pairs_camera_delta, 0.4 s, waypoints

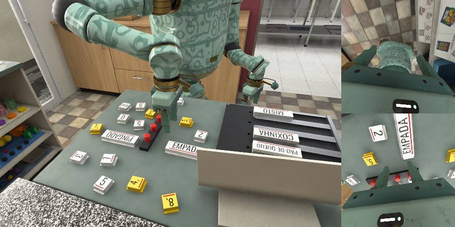R -1 27 613, 6 82 58, -34 56 -76, 50. L 384 -35 1002, 5 81 59, -70 45 -55, 110. Base. Camera 1312, -6 -81 -58

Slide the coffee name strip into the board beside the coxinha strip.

R: position x=-164 y=+10 z=+23 rotation rx=+0.1 ry=-0.1 rz=+0.0 | L: position x=+0 y=+0 z=+0 rotation rx=+0.0 ry=+0.0 rz=+0.0 | base forward=+0 left=+0 turn_left=+0.0
